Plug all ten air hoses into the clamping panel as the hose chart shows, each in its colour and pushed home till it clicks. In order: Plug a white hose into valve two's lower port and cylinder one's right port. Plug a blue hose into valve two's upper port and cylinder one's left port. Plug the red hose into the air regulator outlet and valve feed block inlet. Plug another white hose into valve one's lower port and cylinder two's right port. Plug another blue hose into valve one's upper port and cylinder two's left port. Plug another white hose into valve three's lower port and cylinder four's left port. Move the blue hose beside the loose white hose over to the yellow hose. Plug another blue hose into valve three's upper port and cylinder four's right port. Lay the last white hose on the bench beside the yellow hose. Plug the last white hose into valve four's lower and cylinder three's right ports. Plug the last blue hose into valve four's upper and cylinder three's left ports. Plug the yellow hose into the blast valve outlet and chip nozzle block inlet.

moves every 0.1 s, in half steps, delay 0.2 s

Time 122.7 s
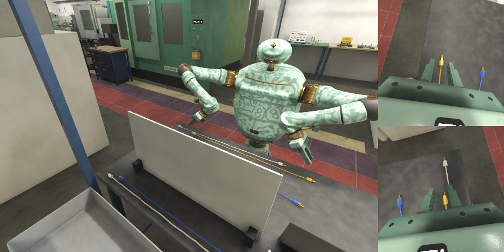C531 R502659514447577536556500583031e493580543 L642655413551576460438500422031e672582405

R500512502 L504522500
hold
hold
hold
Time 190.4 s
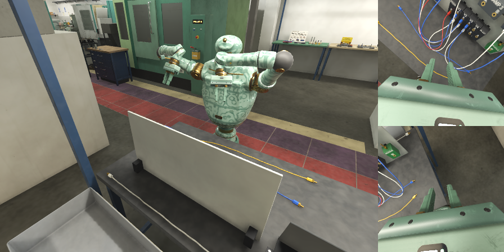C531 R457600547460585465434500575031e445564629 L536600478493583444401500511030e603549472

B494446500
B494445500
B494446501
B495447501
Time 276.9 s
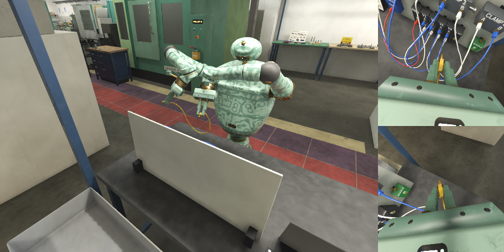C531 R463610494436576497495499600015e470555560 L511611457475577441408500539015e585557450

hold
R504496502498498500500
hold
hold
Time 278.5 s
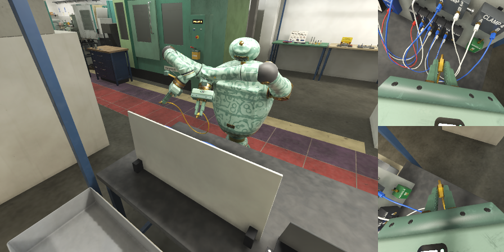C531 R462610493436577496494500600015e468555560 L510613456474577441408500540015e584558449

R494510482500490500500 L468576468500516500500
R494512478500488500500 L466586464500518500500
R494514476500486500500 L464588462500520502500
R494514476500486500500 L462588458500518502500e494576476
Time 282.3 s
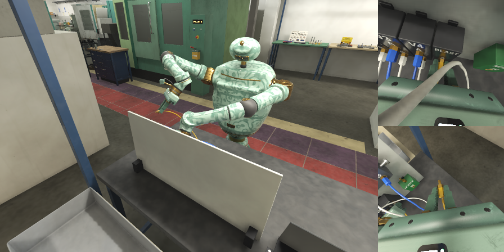C531 R458619481439577480469500595015e465562556 L478657421463578450420500560015e570599450

L502498502
hold
hold
hold
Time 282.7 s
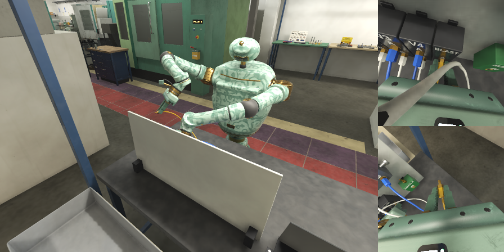C531 R457619480439577480469500595015e465562556 L478657420461576449420500560015e571599449

hold
hold
L502498504
hold
hold
L502498504500500500516
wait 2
L502498500
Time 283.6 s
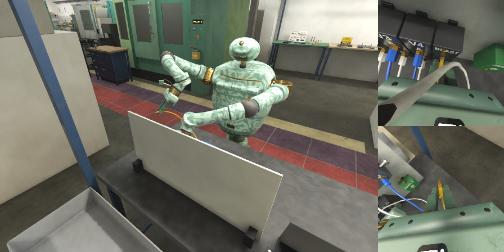C531 R457619480439577480469500595015e465562556 L478657421461576449420500561031e571598449

hold
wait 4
L500498498
hold
hold
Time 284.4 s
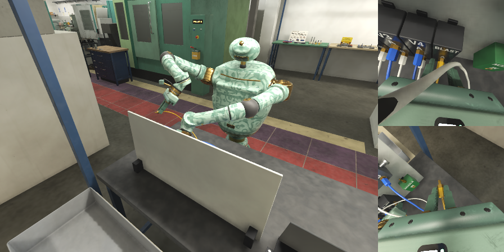C531 R457619480439577480469500595015e465562556 L478656421461576448420500560031e571598449

hold
R506516490500496500500 L510482514
R510536478500490500500 L522466528
R514554464500482500500 L540458546502494500500
R518568456498478500500 L557458559502490500500e532450472
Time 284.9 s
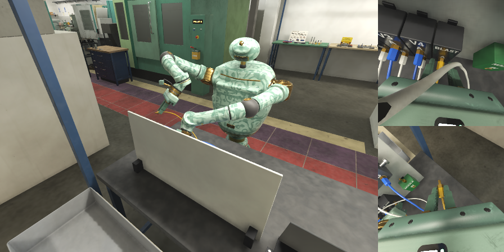C531 R458622478439577479467500594015e465564554 L479654423461576448420500561031e573595447

R520576450498474500500 L573456563500486500500e536446474
R520576448498470500500 L583456557500482498500
R520562452498468500500 L590456547500478498500
R518546458498466500500 L594458537502476500500
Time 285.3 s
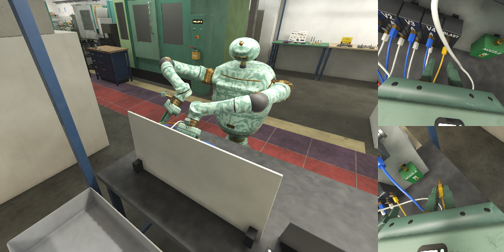C531 R461637468444577469452500588015e463574547 L493645435464576446416500554031e580583441

R516530464500464500500 L598458529502472500500
R512522468500464500500 L600458523500470498500
R502530464498468500500 L592460521500472498500
R492544458498472500500 L580466517500476498500
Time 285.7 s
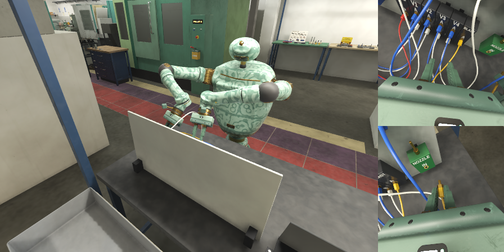C531 R464646459453577456431500573015e462580545 L513636442475576440408499538031e588570439

R480546454500484500500 L562474511500482498500e526474496
R472540456500494500500 L544482510500486498500e516488496
R474524462 L524490506e508494498
R478506470 L510496502500496500500e502498500
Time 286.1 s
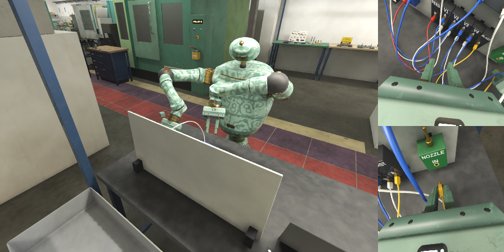C531 R461656450461577449421500561015e463588541 L529629445484576437403500524031e594564438

R486498484 Le500500500
hold
hold
hold
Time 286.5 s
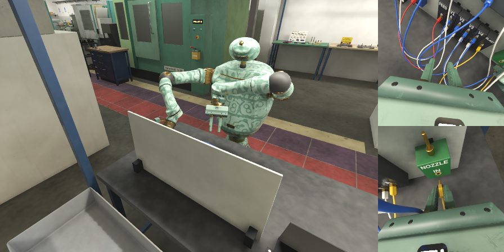C531 R457658445461577449420500560015e464589538 L531629445486576437402500521031e594564438

hold
R496496494
R490496486
R490498486
R492498490
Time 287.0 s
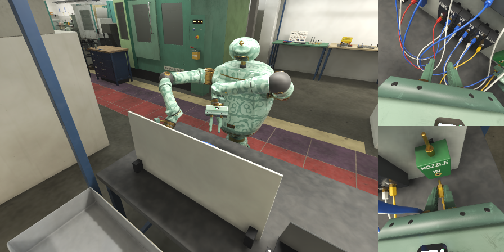C531 R456657444461577449420500560015e464590537 L531629445486576437402500521031e594564438

R494496492
R494498492
R494498490
R492498488
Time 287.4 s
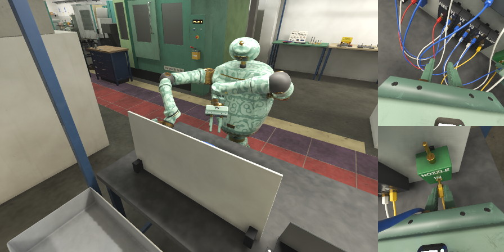C531 R454657442461577449420500560015e465590536 L531629445486576437402500521031e594564438

R492498490
hold
hold
R492498488
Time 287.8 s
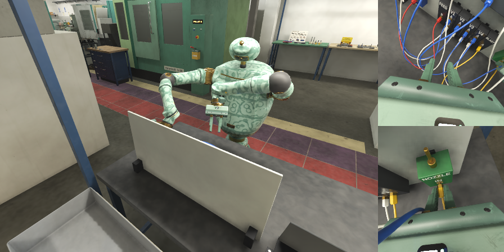C531 R454657440461577449420500560015e466590535 L531629445486576437402500521031e594564438

R488498482
R484498478
R482500476
R486498482
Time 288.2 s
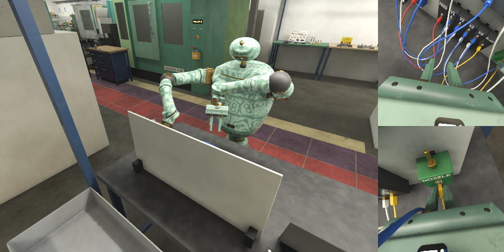C531 R453657440462578450420500561015e466591534 L531628445486576437402500521031e594564438

R488498484
R494498492
R500498500
R502498502
